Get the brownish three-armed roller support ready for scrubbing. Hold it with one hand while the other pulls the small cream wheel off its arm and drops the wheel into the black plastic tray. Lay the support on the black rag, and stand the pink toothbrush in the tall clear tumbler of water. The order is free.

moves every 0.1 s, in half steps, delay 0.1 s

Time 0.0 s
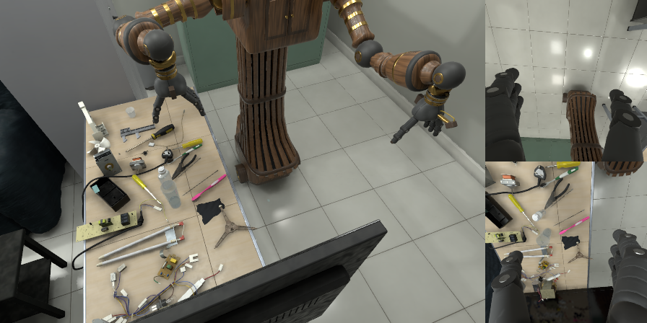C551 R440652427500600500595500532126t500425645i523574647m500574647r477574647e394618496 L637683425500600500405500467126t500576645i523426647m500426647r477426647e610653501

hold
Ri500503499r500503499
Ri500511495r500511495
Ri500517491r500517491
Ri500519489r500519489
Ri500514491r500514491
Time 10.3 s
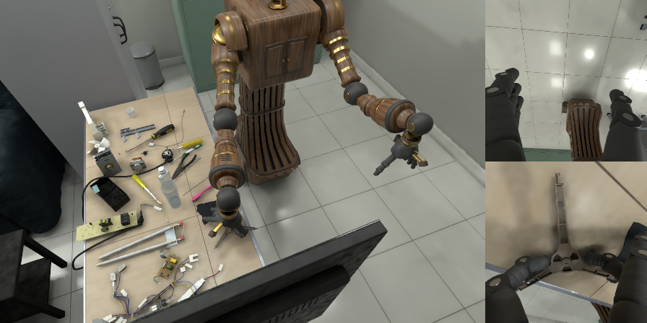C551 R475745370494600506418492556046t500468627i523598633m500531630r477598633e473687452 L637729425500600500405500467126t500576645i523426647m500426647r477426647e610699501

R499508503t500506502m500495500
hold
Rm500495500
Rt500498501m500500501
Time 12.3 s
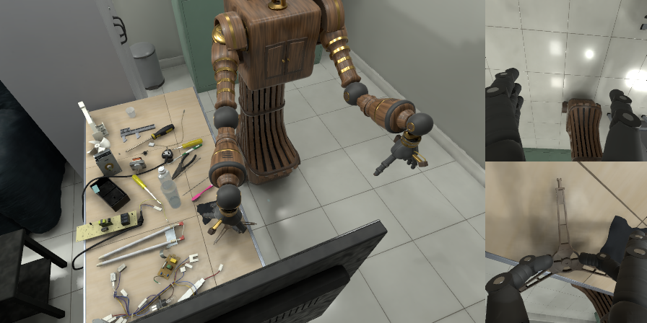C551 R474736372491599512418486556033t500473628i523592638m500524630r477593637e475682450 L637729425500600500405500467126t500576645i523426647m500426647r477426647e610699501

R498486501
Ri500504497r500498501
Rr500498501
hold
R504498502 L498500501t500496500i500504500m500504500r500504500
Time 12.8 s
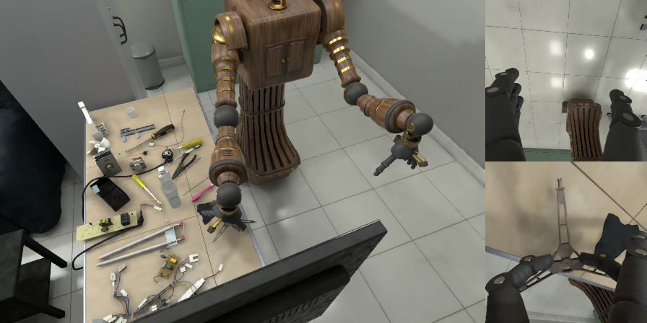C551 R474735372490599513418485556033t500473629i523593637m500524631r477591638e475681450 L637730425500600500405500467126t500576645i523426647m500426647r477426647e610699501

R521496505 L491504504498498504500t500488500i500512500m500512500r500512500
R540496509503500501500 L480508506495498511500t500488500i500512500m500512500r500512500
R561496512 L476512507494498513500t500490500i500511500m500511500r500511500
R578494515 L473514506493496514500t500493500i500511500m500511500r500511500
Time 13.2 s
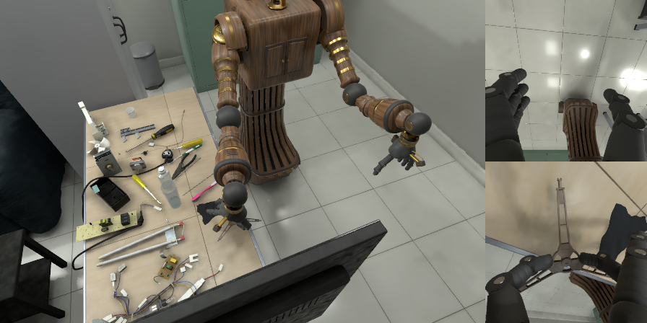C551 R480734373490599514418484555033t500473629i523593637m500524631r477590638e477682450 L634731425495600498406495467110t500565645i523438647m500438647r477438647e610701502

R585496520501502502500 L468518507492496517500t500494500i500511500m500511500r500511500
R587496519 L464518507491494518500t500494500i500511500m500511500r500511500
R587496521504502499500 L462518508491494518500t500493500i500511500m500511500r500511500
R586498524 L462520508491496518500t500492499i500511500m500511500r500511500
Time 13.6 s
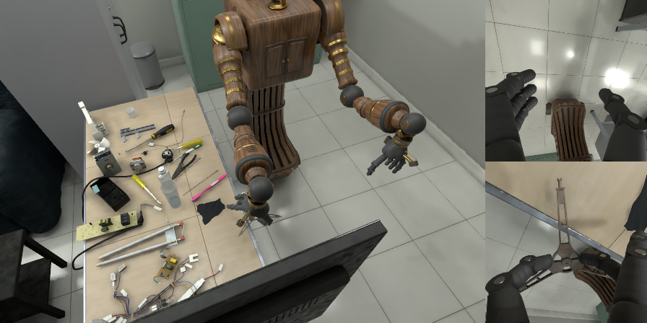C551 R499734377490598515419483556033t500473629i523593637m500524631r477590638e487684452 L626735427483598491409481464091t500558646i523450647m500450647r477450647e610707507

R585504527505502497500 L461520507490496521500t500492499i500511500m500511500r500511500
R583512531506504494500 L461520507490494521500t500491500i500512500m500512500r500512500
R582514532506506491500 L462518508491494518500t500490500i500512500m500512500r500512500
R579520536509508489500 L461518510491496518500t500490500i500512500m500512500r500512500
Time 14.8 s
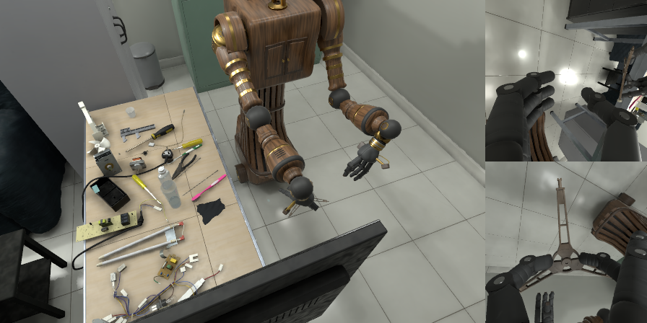C551 R550753405522590538428488568033t500473629i523593637m500524631r477590638e505695462 L598749431444576466433435464035t500529644i523477646m500477646r477477646e603728529

R547552553517514479500 L462520508489496519500t500498500i500497500m500497500r500497500
R546550554517514479500 L461520510491496518500
R542548549515514480500 L460520505491496518500t500501501
R537546545512512482500 L461522502492496517500
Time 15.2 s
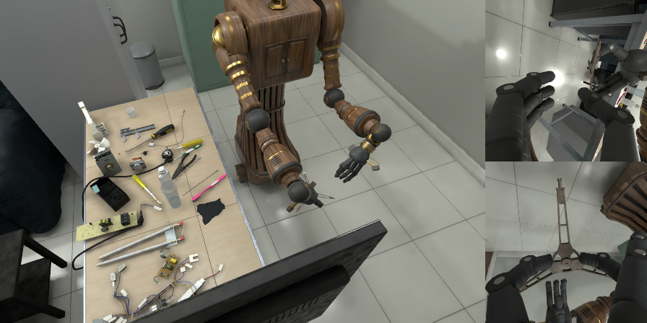C551 R559763416537581545433490574033t500473629i523593637m500524631r477590638e504702467 L590752432436566460443425466034t500527644i523475646m500475646r477475646e600732534

R529534536510510486500 L461524502493496514500
R521522524508508490500 L461522500493496514500
R509510511 L468520495495498511500
L473518492498498504500
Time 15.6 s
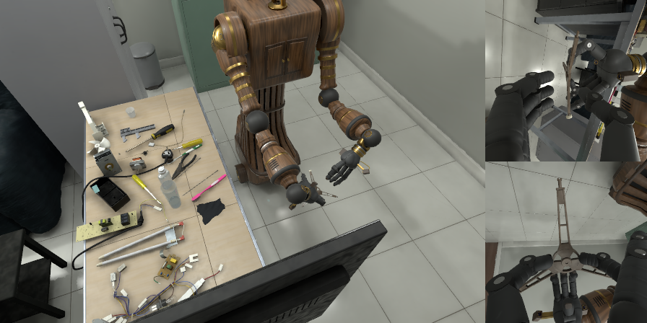C551 R565770422548574548437490577033t500473629i523593637m500524631r477590638e504708471 L581757432431556455453417469036t500528645i523474646m500474646r477474646e595734539

L476516490499498503500
L479516490
L481514489498500501500
L481510489
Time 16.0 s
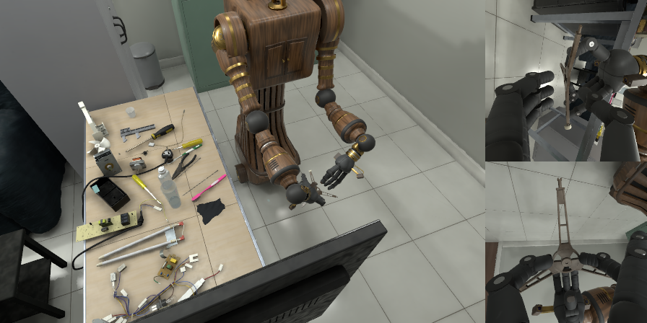C551 R565770422548574548437491577033t500473629i523593637m500524631r477590638e504708471 L576761429430554454455416470036t500528645i523474646m500474646r477474646e590734538

L488506493
hold
hold
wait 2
L491508494502500499500
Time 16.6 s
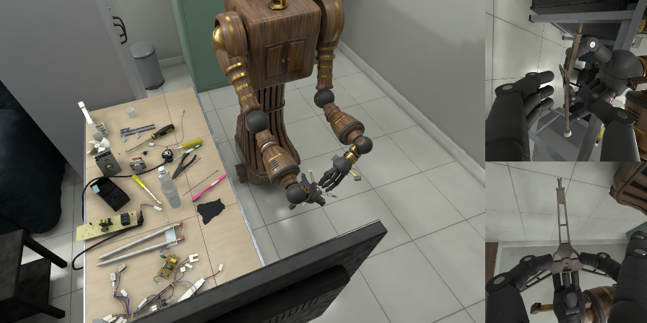C551 R565770422548574548437491577033t500473629i523593637m500524631r477590638e504708471 L574762428430554453455416470036t500528645i523474646m500474646r477474646e589734537

L482518488502500496500t500497500i500503500m500503500r500503500
L479520487504500495500t500495499i500501500m500501500r500501500
L481516489502500496500t500497500i500502500m500502500r500502500
L488508493501500497500t500495499i500502500m500502500r500502500
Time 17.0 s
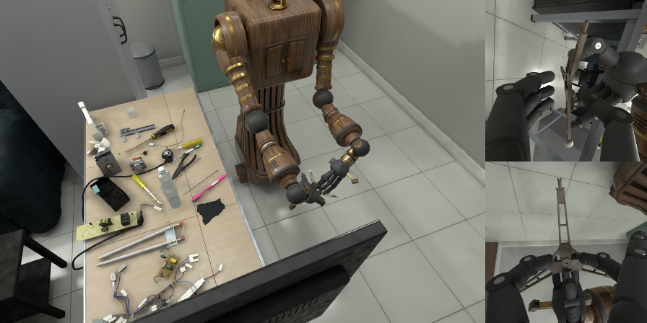C551 R565770422548574548437491577033t500473629i523593637m500524631r477590638e504708471 L571766426431557455453418468032t500525645i523476646m500476646r477476646e586733535

L496502498t500490497i500505499m500505499r500505499
L500500500t500498500i500501500m500501500r500501500
Lt500498501i500503501m500503501r500503501
Lt500499502i500503501m500503501r500503501
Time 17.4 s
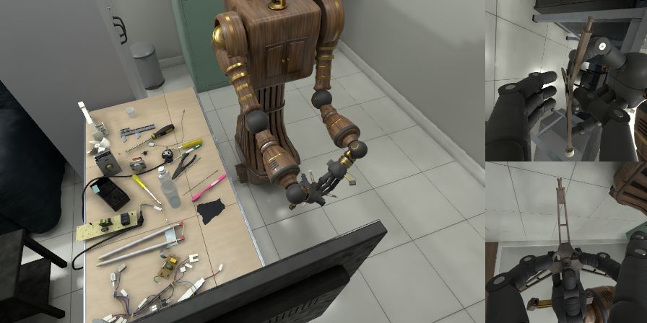C551 R565770422548574548437491577033t500473629i523593637m500524631r477590638e504708471 L570767425432557455453418468024t500520644i523478646m500478646r477478646e586733534

Lt500497501
Lt500496500i500505500m500505500r500505500
Lt500495500i500505500m500505500r500505500
Lt500495500i500505500m500505500r500505500
Lt500501500i500505500m500505500r500505500
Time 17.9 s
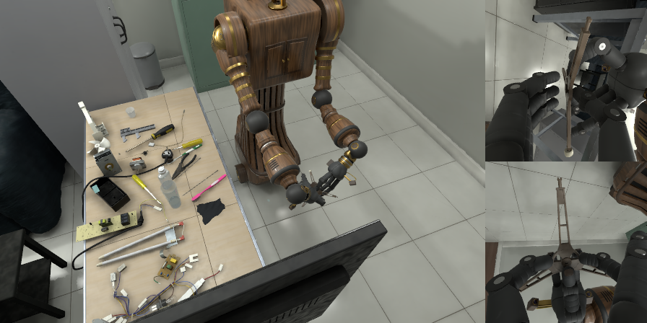C551 R565770422548574548437490577033t500473629i523593637m500524631r477590638e504708471 L570767425432557455453418468015t500517645i523484647m500484647r477484647e586733534

Lt500501500i500505500m500505500r500505500
Li500505500m500505500r500505500
Li500505500m500505500r500505500
Li500506500m500506500r500506500
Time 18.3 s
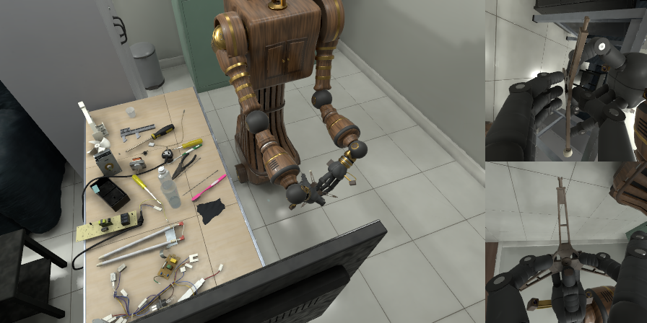C551 R565770422548574548437490577033t500473629i523593637m500524631r477590638e504708471 L570767425432557455453418468011t500517645i523489647m500489647r477489647e586733534

Li500506500m500506500r500506500
Lt500497499i500501499m500501499r500501499
Lt500488495i500504497m500504497r500504497
Lt500479490i500507495m500508495r500507495
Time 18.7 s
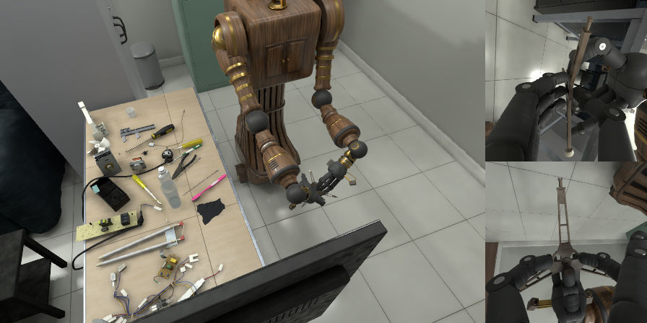C551 R565770422548574548437491577033t500473629i523593637m500524631r477590638e504708471 L570767426432557455453418468007t500517645i523494646m500493647r477494646e586733534

Lt500477488i500509495m500512494r500509495
Lt500480490i500509496r500509496
Lm500513494
hold
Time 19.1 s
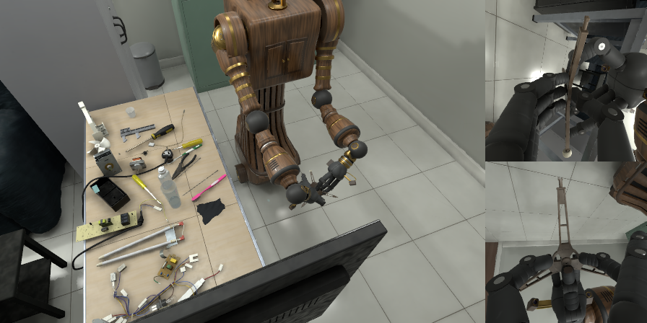C551 R565770422548574548437490577033t500473629i523593637m500524631r477590638e504708471 L570767425432557455453418468002t500512643i523495645m500492646r477495645e586733534

hold
Ri500501499m500498500
Rt500500499i500501500m500499500
Rt500498500m500502500
Rt500497500i500501499m500503500
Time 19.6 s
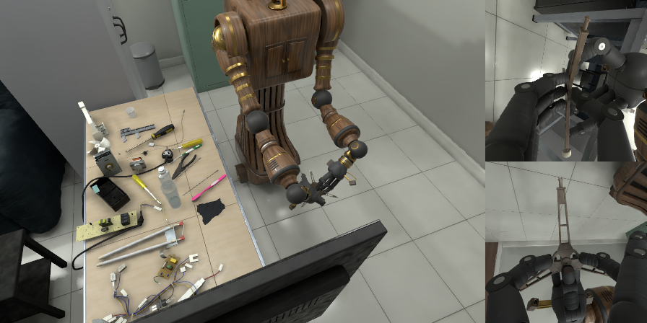C551 R565770422548574548437490577034t500473629i523592638m500524631r477590638e504708471 L570767425432557455453418468002t500512643i523496645m500493646r477495645e586733534

Rt500496500m500505500
Rt500494500i500502498m500507500r500504498
R501500502i500506495r500508495
Ri500508494r500509493
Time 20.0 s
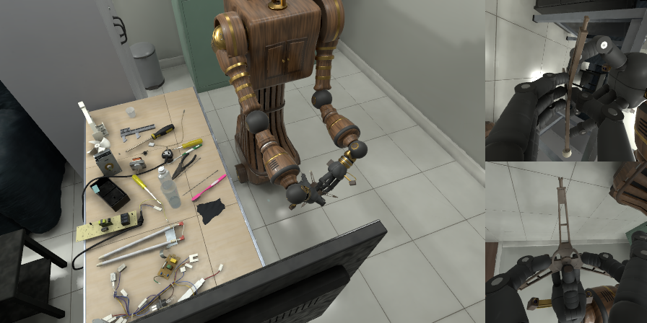C551 R565770422548574548437491577043t500469629i523593636m500530631r477592637e504708471 L570767426432557455452418468002t500512643i523495645m500493646r477495645e586733534

Ri500507494r500507494 Lt500482491i500510495r500510495
Ri500505496r500504496
R491492494r500502498
R475480481
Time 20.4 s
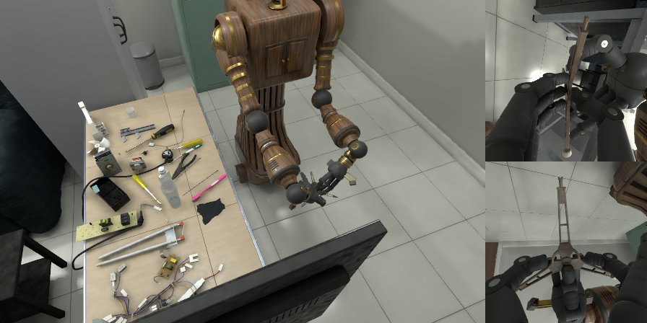C551 R565770422548574548437490577048t500466629i523602630m500532631r477597634e504708471 L570767425432557455453418468002t500512643i523495645m500493646r477496645e586733534

R468472481496496493500
R471474496487490484500
R478478514481484479500
R482480524478482478500
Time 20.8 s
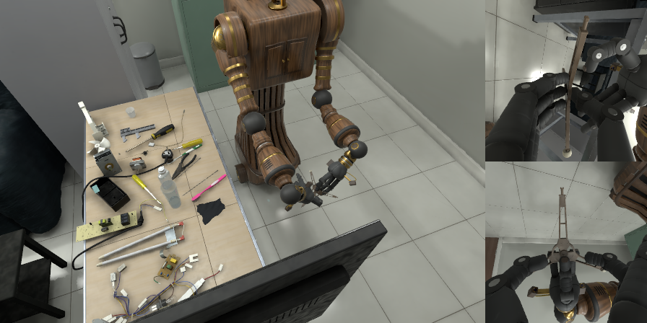C551 R560765420550573546434498575048t500466629i523603629m500532631r477596635e500711472 L570767425432557455453418468002t500512643i523495645m500493646r477496645e586733534

R487482528477482477500t500508501m500492500r500507494
R490484528479482476500t500511501m500488500
R491486530479482476500t500511500 Lt500483492m500514494
R493488529477482477500t500505500m500495500
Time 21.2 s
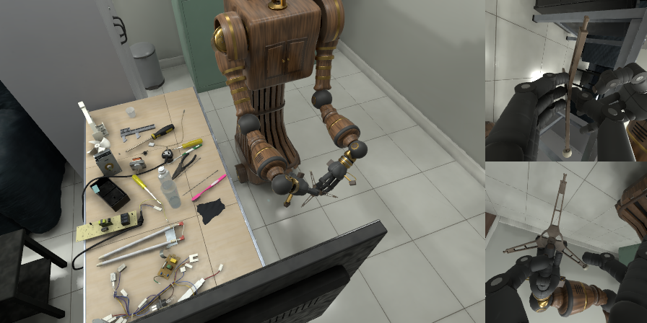C551 R557761425557571541426522564039t500471629i523603629m500527631r477598633e494722482 L570767425432557455453418468002t500512643i523495645m500493646r477496645e586733534

R496490529477482477500t500503500m500497500
R498490530477480477500t500501500
R501492533477480477500t500502500
R503494534477480480500t500500498m500496498r500501499
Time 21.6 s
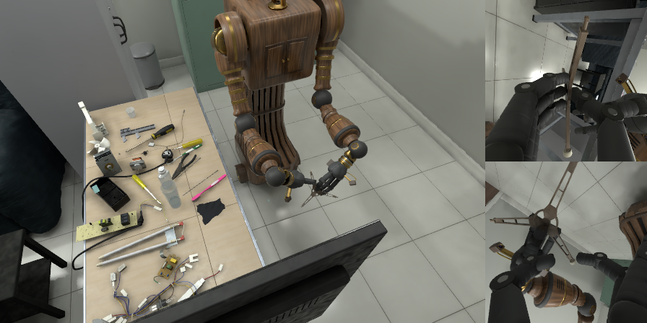C551 R556758432564567537424548544026t500477630i523603629m500521631r477600631e490730493 L570767425432557455453418468002t500512643i523496645m500493646r477496645e586733534

R505496533477480480500t500501499m500500499r500503497
R507496532477480480500m500501500
R507496529479484483500
R506496523484488487500
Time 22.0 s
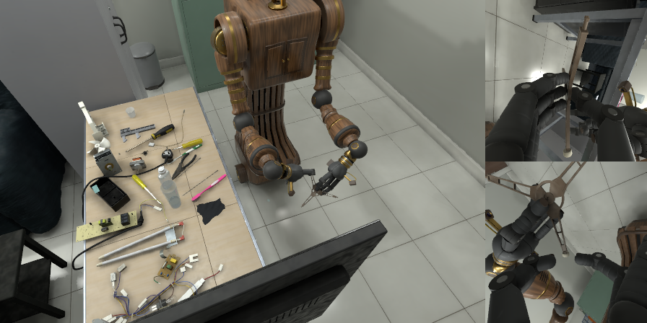C551 R557757439569564535428564525024t500477629i523603629m500519630r477600631e489733499 L570767425432557455453418468002t500512643i523496645m500493646r477496645e586733534

R503498515492492491500
R501500504497496495500
R500500500
hold
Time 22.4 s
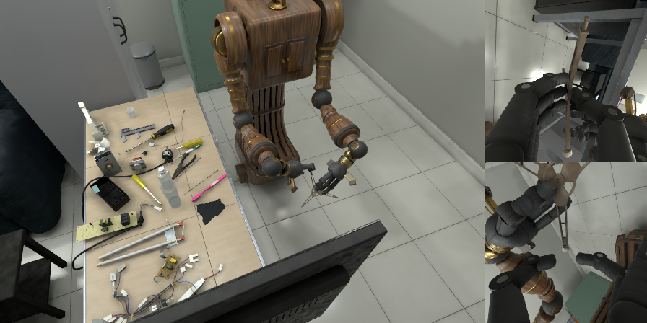C551 R558757442571562534431571515025t500478629i523603629m500521631r477600631e488734502 L570767425432557455453418468002t500512643i523496645m500493646r477496645e586733534

hold
R514508510501500504500
R525518519500498507500
R525518519
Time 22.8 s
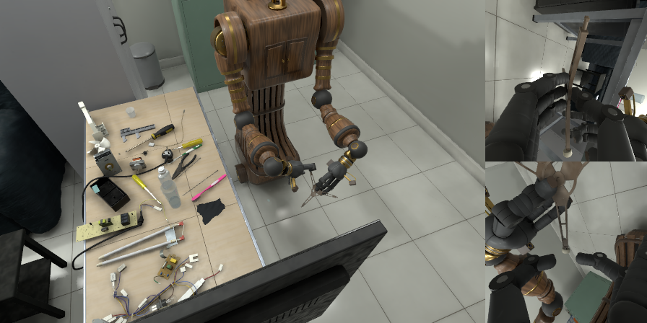C551 R560759444569563535429569514025t500478629i523603629m500521631r477600631e492734504 L570767425432557455452418468002t500512643i523496645m500493646r477496645e586733534

R521514513499500503500
R516512509
R512510507501500502500
R507506503
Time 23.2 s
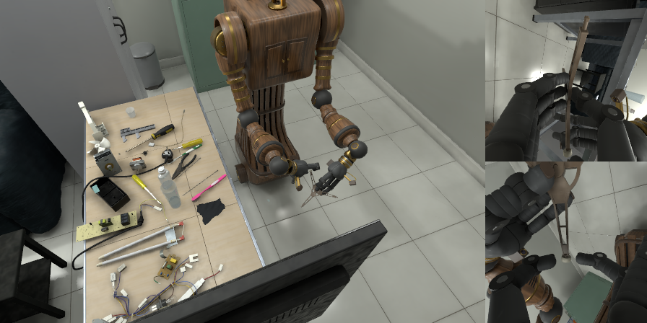C551 R564762446568564535428568514025t500478629i523603629m500521631r477600631e495734506 L570767425432557455452418468002t500512643i523496645m500493646r477496645e586733534

R503502501
Lt500483493i500511494m500514493
hold
Rt500504500m500496500r500502498
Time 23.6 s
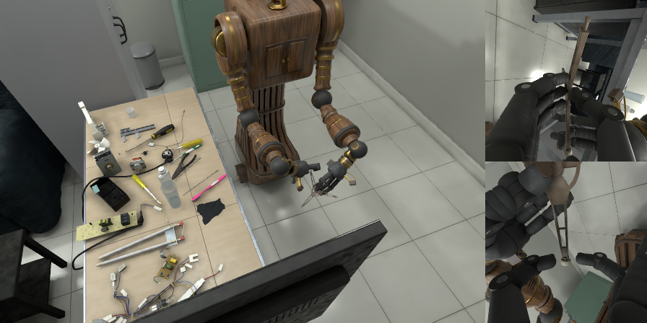C551 R564762446568564535428568514025t500478629i523603629m500521631r477600631e495734506 L570767425432557455453418468002t500513644i523496645m500493646r477496645e586733534

Rt500505500m500495500
Rm500495500
Rt500504500m500495500
Rt500503500m500495500
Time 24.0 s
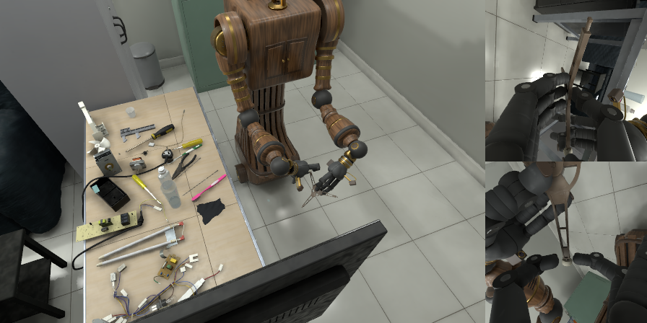C551 R564762446568564535428568514016t500482629i523603629m500516631r477600632e495734506 L570767425432557455453418468002t500513644i523496645m500493646r477496645e586733534

Rt500503500m500495500
Rt500503500m500495500
Rt500504500m500495500
Rt500504500m500495500
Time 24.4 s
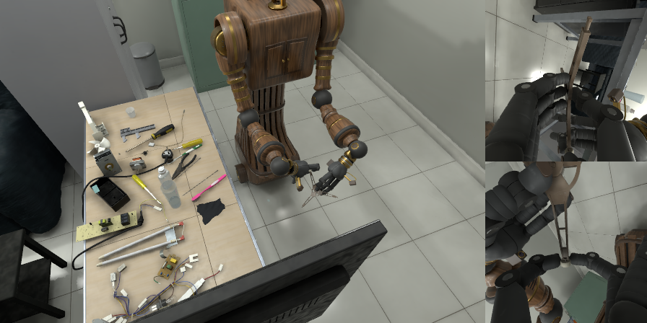C551 R564762446568564535428568514008t500485629i523603629m500511631r477599632e495734506 L570767425432557455453418468002t500513644i523496645m500493646r477496645e586733534

Rt500500499m500498499
Rt500501498i500498501m500496496r500502499
Rt500502497i500494505m500493495r500498502
Ri500494505m500494496r500494505
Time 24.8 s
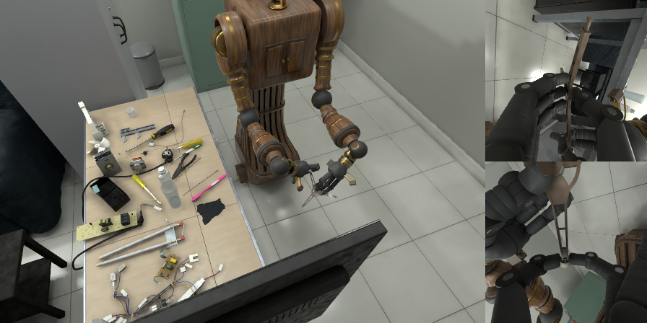C551 R564762446568564535428568514006t500485628i523600631m500509630r477600632e495734506 L570767425432557455453418468002t500513644i523496645m500493646r477496645e586733534

Rt500504499i500494505
Ri500494505m500497499r500493505
R500498500i500493505r500494504
Rt500503499i500493505r500495503 Lt500482491r500507496
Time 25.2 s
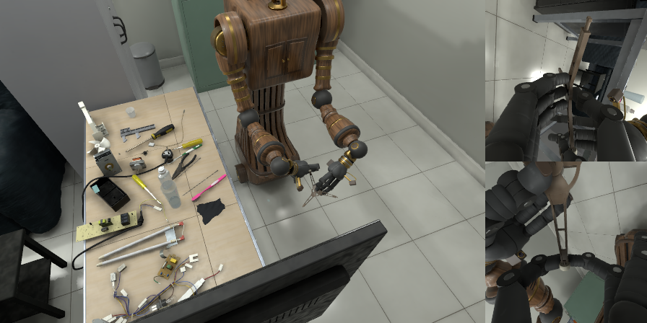C551 R564762446568564535428568514000t500488628i523593637m500506629r477592638e495734506 L570767425432557455453418468002t500513644i523496645m500493646r477497644e586733534

Rm500496499r500494504
Rt500503499i500495503r500494504
Rm500496498r500494503
Rm500496498r500497501
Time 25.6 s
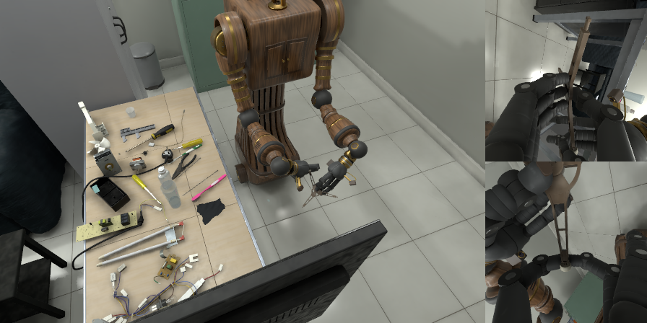C551 R565762446568564535428568514000t500490628i523587641m500504629r477585642e495734506 L570767425432557455453418468002t500513644i523496645m500493646r477498644e586733534

Rt500502499i500497502r500499500 Lr500506498
Rt500502500m500497499r500497501 L500500500500502500500
Rt500501500i500499500m500499500r500498501
Ri500504497r500502499 L501498502
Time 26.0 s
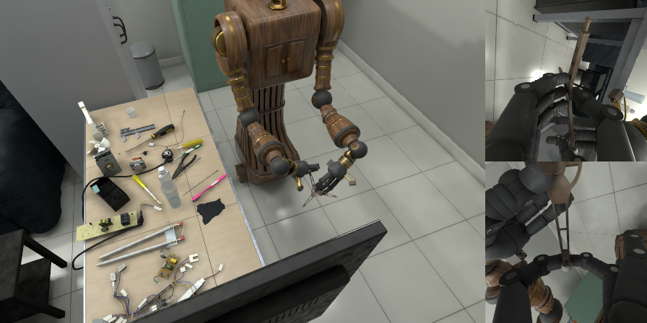C551 R565762446568564535428568514000t500490628i523584643m500504630r477582643e495734506 L570767425431557455452418468002t500513644i523496645m500494646r477498645e586733534

Rt500499500i500506496m500500499r500505497
Rt500495501i500511493m500506500r500511493
Rt500490502i500513491m500513501r500515490 L500500500
Rt500489501i500512491m500515501r500516489
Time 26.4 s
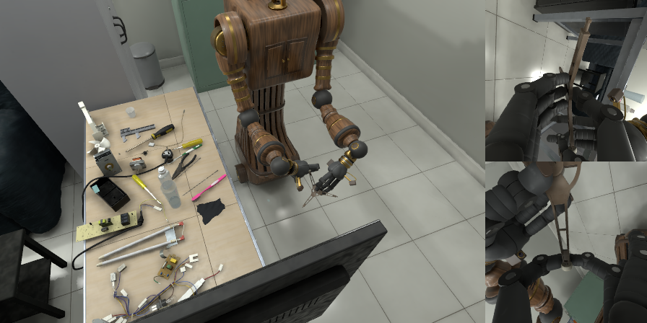C551 R564762446568564535428568514005t500486629i523594636m500510630r477591638e495734506 L570767426431557455452418468002t500513644i523496645m500494646r477497645e586733534

R500498500i500508493m500513500
hold
Ri500502498m500502500r500502498 Li500510495r500508495
hold
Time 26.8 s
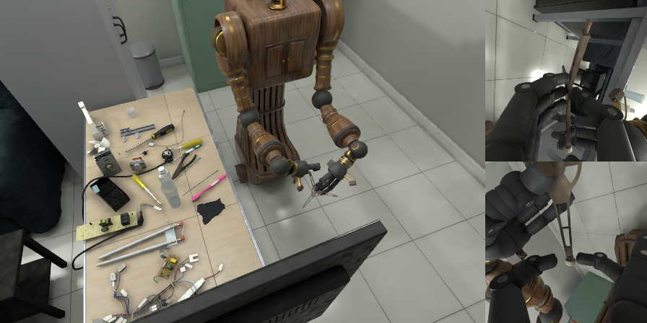C551 R564762446568564535428568514025t500479629i523599632m500522631r477602630e495734506 L570767425431557455452418468001t500513644i523496644m500494646r477497645e586733534

Rt500499500i500503498m500499500
Ri500504496
Ri500503497
hold
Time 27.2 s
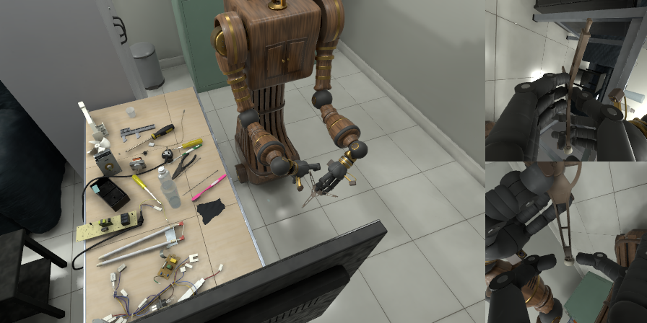C551 R564762446568564535428568514025t500478629i523601630m500521631r477603629e495734506 L570767425431557455452418468001t500513644i523496644m500494646r477496645e586733534

hold
R494498499
R492498498
R492498498
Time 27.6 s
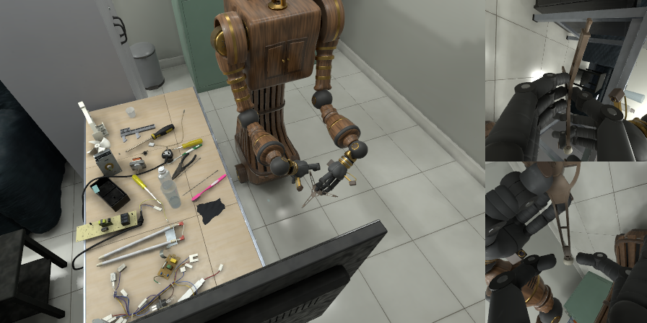C551 R564762446568564535428568514026t500478629i523603629m500521631r477603629e495734506 L570767425431557455452418468001t500513644i523496644m500494646r477496645e586733534

R493498497
R494500499
R497500499
hold
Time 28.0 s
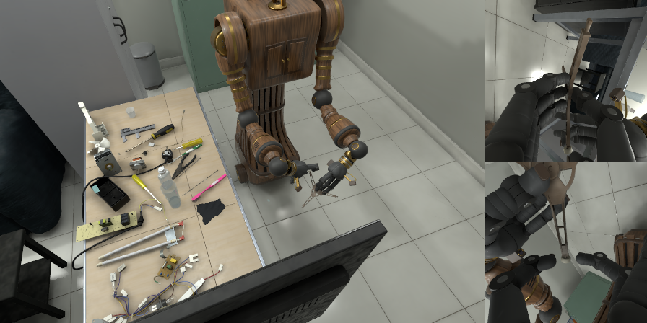C551 R563762446568564535428568514026t500478629i523603629m500521631r477603629e494734505 L570767425431557455452418468001t500513644i523496644m500494646r477496645e586733534

hold
Rt500505500m500495500
R502498499
Rm500495500
Rt500504500m500495500
Rm500495500
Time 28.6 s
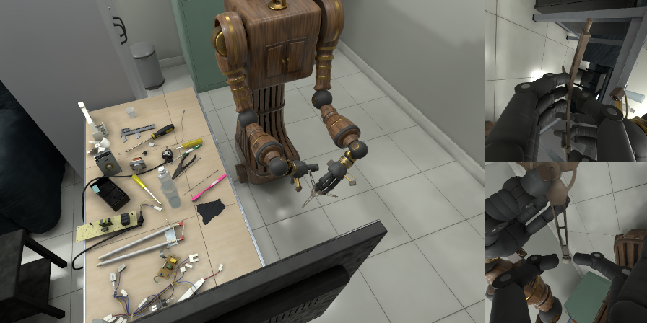C551 R563762445568564535428568514017t500482629i523603629m500516631r477603629e494734505 L570767425431557455452418468001t500513644i523496644m500494646r477496645e586733534

Rt500503500m500495500
Rt500503500m500495500
Rt500504500m500500499
R499498503t500501499i500499501m500497498r500499501
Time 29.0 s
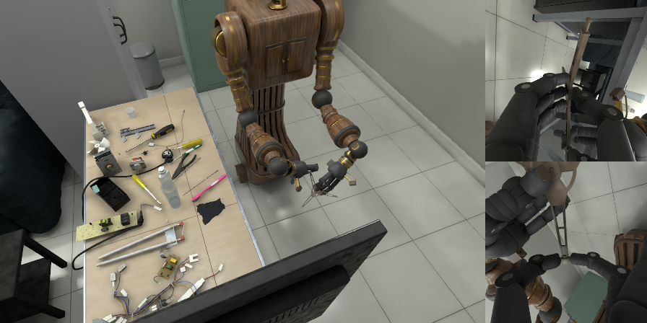C551 R563762445568564535428568514011t500484630i523603629m500512631r477603629e494734505 L570767425431557455452418468001t500513644i523496644m500494646r477497644e586733534

R498496508t500501498i500495505m500496497r500494505
R497494514i500494505
R494492516t500502498i500494505m500495498r500494505
R491490516i500494505r500494505
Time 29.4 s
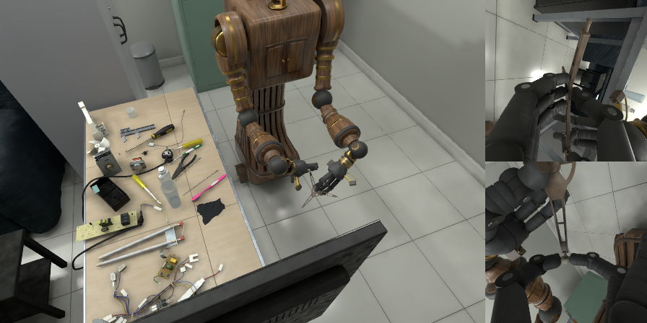C551 R562761448568564535428568514010t500484629i523598633m500511630r477598633e494735507 L570767425431557455452418468001t500513644i523496644m500494646r477496645e586733534

R486484512i500494505r500494505
R480478506r500494504
R485484503i500499501r500498501
hold
